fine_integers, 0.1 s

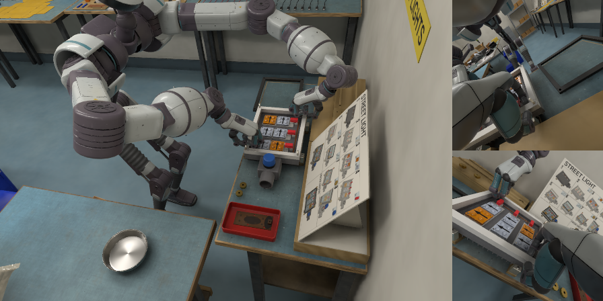R 625 -96 870, 3 -1 -100, 99 12 3, 5, tips 25 39 133, 27 73 136, 9 55 79. L 786 126 869, -2 -1 -100, 99 16 -2, 4, tips 25 -40 133, 28 -74 135, 9 -55 78. Base. Camera 995 -906 1769, -35 61 -71, 91 39 -12
62494,-9607,87001,20675,23285,159,459,2452,3932,13315,2693,7343,13570,855,5521,7936,78634,12645,86863,-20356,-23803,308,445,2480,-3977,13291,2819,-7376,13526,875,-5548,7839,0,0,0

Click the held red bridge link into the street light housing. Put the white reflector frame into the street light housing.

62509,-9595,87003,20675,23285,159,752,2452,3632,13315,2693,7643,13570,855,5471,7951,78644,12654,86805,-20358,-23806,306,739,2481,-3677,13291,2819,-7676,13526,875,-5550,7830,-15,3,2
